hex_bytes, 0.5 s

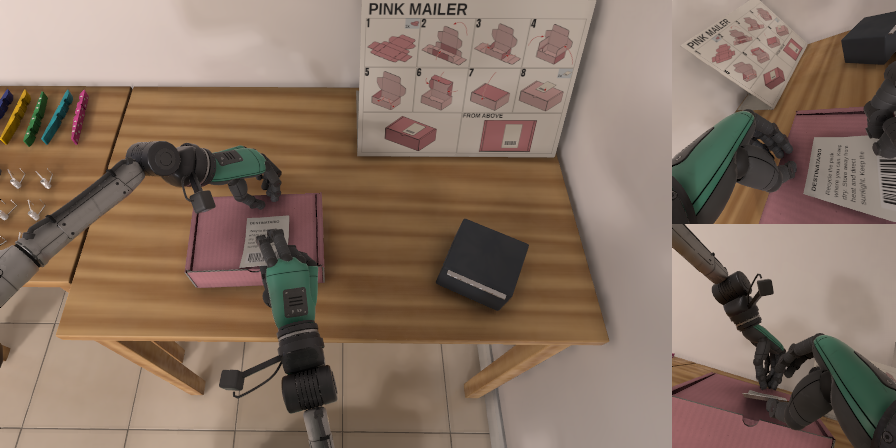R -114 656 314, -37 49 79, 10 -82 56, 36, tips 16 17 123, 24 67 126, 6 69 125, -10 41 61, -22 40 55. L -130 691 438, 22 97 -5, -78 14 -61, 11, tips 16 -36 123, 21 -62 126, 4 -63 125, -12 -63 122, -27 -65 109. Base. Camera 781, 0 87 49, 100 0 0

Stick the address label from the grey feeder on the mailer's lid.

7F780880E8008008009E57EC8348148008008008008008008017ED82F7FE7F9813800800800800800800BE47E7842800800800800800800800800800800800800800800800800
